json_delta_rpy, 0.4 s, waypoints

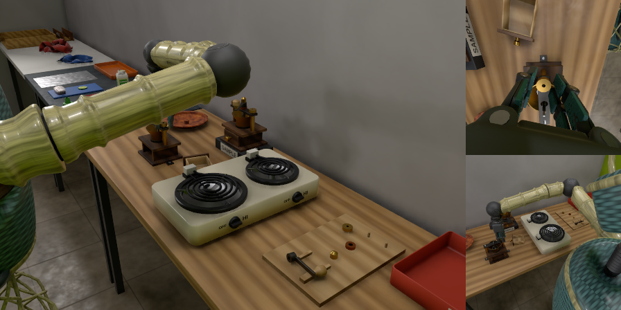R 677 157 155, 1 1 -100, -91 41 0, 34. Base. Camera 22 -1004 667, 57 69 -44, 77 -64 -1

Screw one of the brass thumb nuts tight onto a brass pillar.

{"arm": {"position": {"x": -0.6, "y": 0.8, "z": 0.4}, "rotation": {"roll": 0.0, "pitch": 0.0, "yaw": 0.4}, "grip": 0.19}, "base": {"forward": 0.1, "left": 0.0, "turn_left": 0.0}}
